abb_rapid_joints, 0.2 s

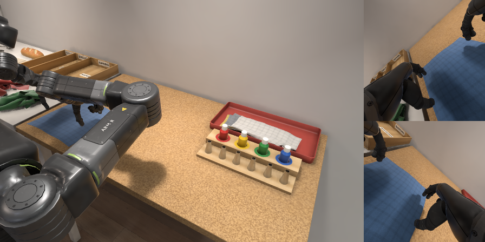R joints 111 -4 -90 101 55 -96 99, 466 141 854, 10 1 -99, 99 7 10, 69, tips 15 5 124, 24 88 125, 6 88 125, -10 40 66, -21 39 60. L joints 98 89 -77 130 67 -62 44, 465 340 854, 11 -1 -99, -99 8 -11, 69, tips 15 -5 124, 24 -88 125, 6 -89 125, -10 -40 66, -22 -39 60. Torso joints 141. Base. Camera -25 -560 1380, 71 43 -56, 54 -84 3
T_ROB_R: MoveAbsJ [110.5,-3.7,-90.1,101.1,54.5,-95.9,99.3], vmax, fine, tool0;
T_ROB_R: g_MoveTo 68.5;
T_ROB_R: Set_thumb [14.7,4.8,124.1];
T_ROB_R: Set_index [23.7,88.3,125.0];
T_ROB_R: Set_middle [6.4,88.4,125.1];
T_ROB_R: Set_ring [-9.6,40.1,66.3];
T_ROB_R: Set_little [-20.9,39.3,59.6];
T_ROB_L: MoveAbsJ [98.1,88.6,-77.5,130.5,66.5,-62.1,43.5], vmax, fine, tool0;
T_ROB_L: g_MoveTo 68.6;
T_ROB_L: Set_thumb [14.7,-5.1,124.1];
T_ROB_L: Set_index [24.1,-88.4,125.2];
T_ROB_L: Set_middle [6.2,-88.9,125.3];
T_ROB_L: Set_ring [-9.8,-40.0,66.3];
T_ROB_L: Set_little [-21.6,-39.4,59.6];
Set_torso [140.9];
Set_base [0.0,0.0,0.0];

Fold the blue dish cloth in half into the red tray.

T_ROB_R: MoveAbsJ [110.3,-4.0,-90.3,101.2,54.3,-96.0,99.6], vmax, fine, tool0;
T_ROB_R: g_MoveTo 68.7;
T_ROB_R: Set_thumb [14.8,4.7,124.0];
T_ROB_R: Set_index [23.7,88.5,125.0];
T_ROB_R: Set_middle [6.4,88.6,125.1];
T_ROB_R: Set_ring [-9.7,40.2,65.6];
T_ROB_R: Set_little [-20.7,39.3,59.8];
T_ROB_L: MoveAbsJ [97.8,89.0,-77.7,130.5,66.4,-61.7,43.3], vmax, fine, tool0;
T_ROB_L: g_MoveTo 68.7;
T_ROB_L: Set_thumb [14.8,-5.0,124.1];
T_ROB_L: Set_index [24.1,-88.6,125.2];
T_ROB_L: Set_middle [6.1,-89.1,125.3];
T_ROB_L: Set_little [-21.4,-39.4,59.7];
Set_base [0.1,-0.1,0.0];
